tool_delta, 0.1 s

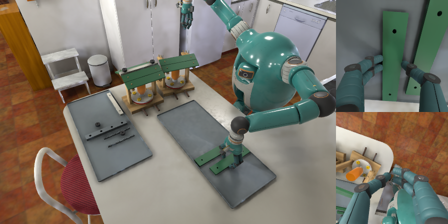R 115 557 1386, 0 100 0, 60 0 80, 3, tips 0 -11 145, 12 10 147, -12 10 146. L 280 852 568, -1 100 -1, -56 1 83, 39, tips 0 29 145, 12 -27 147, -12 -28 146. Base. Camera 874, 0 69 72, 100 0 0

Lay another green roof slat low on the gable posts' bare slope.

R500500500500500500501t500500500i500500500m500500500 L499509480501500500485t500493499i500506499m500505499 B500500500
